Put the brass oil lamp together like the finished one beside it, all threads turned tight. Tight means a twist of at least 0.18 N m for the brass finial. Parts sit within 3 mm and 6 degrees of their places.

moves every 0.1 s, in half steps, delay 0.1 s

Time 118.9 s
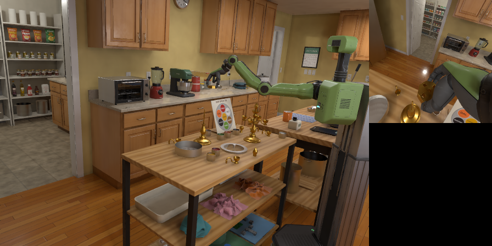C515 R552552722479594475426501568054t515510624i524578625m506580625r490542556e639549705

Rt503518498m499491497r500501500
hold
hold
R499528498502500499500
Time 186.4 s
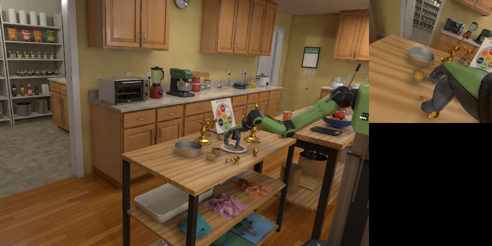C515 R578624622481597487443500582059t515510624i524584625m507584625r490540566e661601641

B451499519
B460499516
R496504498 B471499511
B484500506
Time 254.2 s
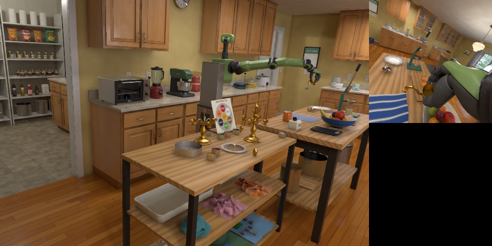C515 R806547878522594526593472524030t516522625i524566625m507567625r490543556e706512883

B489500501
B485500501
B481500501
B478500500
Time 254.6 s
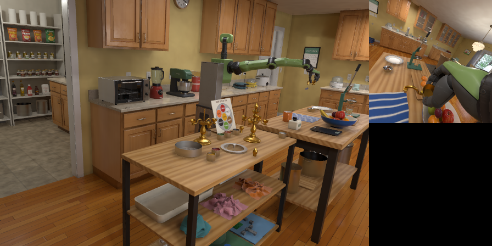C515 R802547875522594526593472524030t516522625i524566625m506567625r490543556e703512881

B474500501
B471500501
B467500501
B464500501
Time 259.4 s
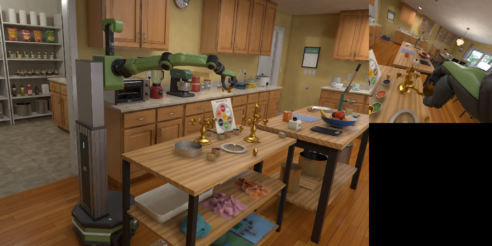C515 R572547676521594527591471530030t515522625i524566625m506568625r490543556e474512678

B455500502
Rt502513497m500494498 B459500501
B462500501
B465500501
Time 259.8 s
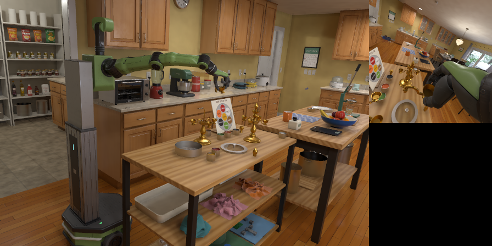C515 R559547665520594527591471530030t515522625i524566625m506568625r490543556e461512665

B469500501
B472500501
B476500501
B479500501
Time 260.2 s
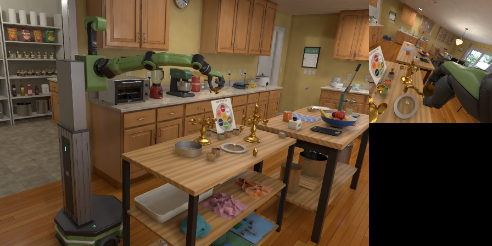C515 R550547657520594527591471531030t515522624i524566625m506567625r490543556e451512656

B483500500
B487500500
B491500500
B494500500
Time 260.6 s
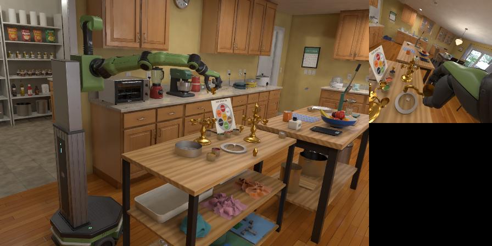C515 R545547652520594527591471531030t515522624i524566625m506567625r490543556e446512651

hold
hold
hold
B499500501
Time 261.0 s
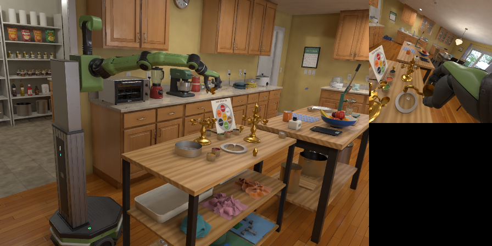C515 R545547652520594527591471531030t516522624i524566625m506567625r490543556e445512650

B496500506
B491500515
B485500526
R497498502 B478499537
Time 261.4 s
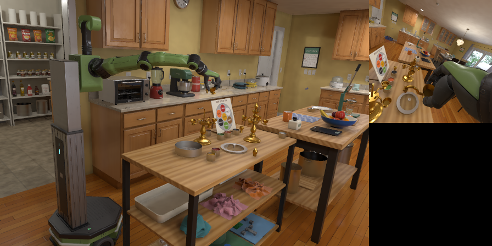C515 R545547656519594528590472533030t515522624i524566625m506567625r490543556e445512651

B472499547
R498496504 B467498556
B463498563
B459497570
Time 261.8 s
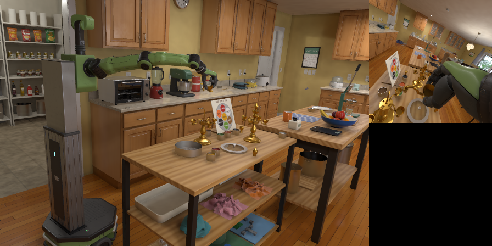C515 R542547678515594530584472545030t516522624i524566625m506567625r490543556e444512658

R498500501 B455497574
B452496579
B450496582
B449496584
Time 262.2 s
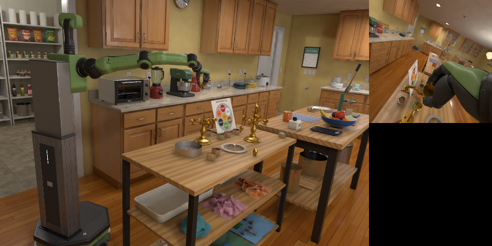C515 R531547711508594533572472563030t516522624i524566625m506567625r490543556e440512670

R500498500 B450496583
B450496584
B451496581
B453496577
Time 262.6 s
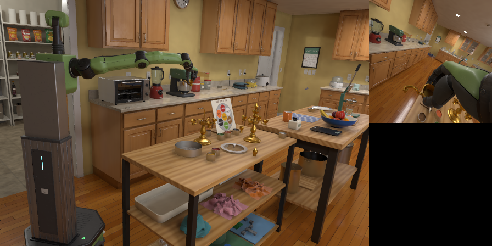C515 R511547743500594534555472578030t516522624i524566625m506567625r490543556e433512681

B457497572
B460497566
R500500500 B464497558
B469498551
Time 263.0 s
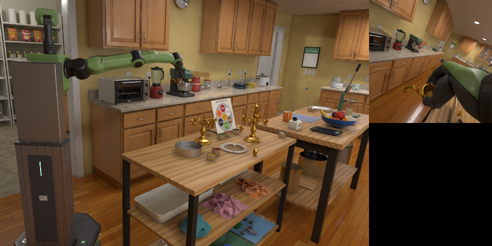C515 R489547766493594533538472588030t516522624i524566625m506567625r490543556e425512690

R502500499 B475498540
R502500499 B481499530
R502500499 B487499521
B493499512
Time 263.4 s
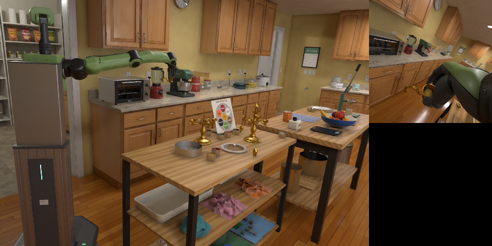C515 R475547775490594532528472592030t516522624i524566625m506567625r490543556e419512694

R502500499
hold
Rt500513497
hold
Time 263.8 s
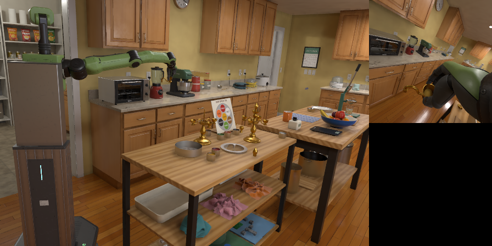C515 R474547776489594532527472592030t516522624i524566625m506567625r490543556e418512694

hold
hold
hold
hold
hold
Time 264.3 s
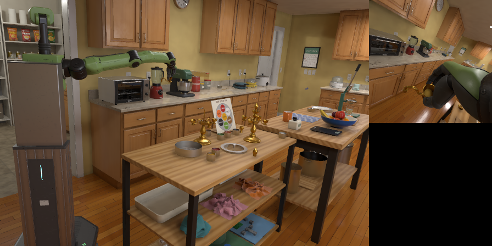C515 R474547777489594532527472592030t515522624i524566625m506568625r490543556e418512694

hold
B499500501
B496500502
B492500504
B488500506
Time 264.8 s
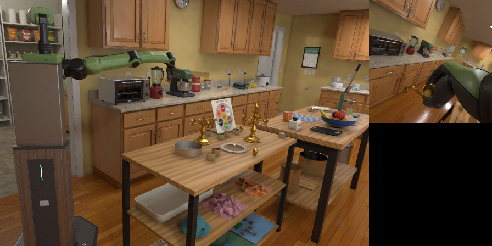C515 R473547777489594532526472592030t515522624i524566625m506568625r490543556e418512694

B483500508
B479500509
B475500511
B471500513
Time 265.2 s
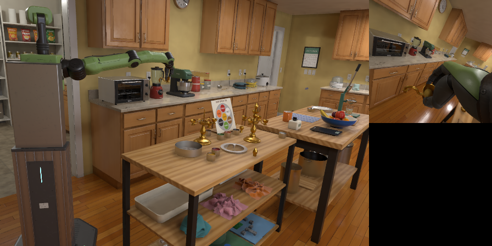C515 R469547775488594532523472593030t515522624i524566625m506568625r490543556e417512691

B467500516
B464500518
B460500521
R497498500 B456500524
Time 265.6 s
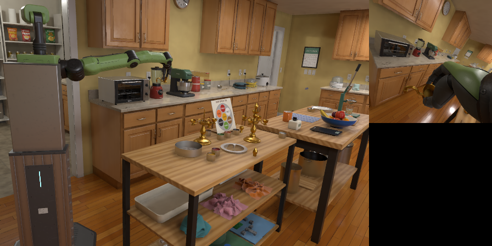C515 R464547770486594531518472594030t515522624i524566625m506568625r490543556e417512684

B452499527
B449499530
B446499532
B444499532
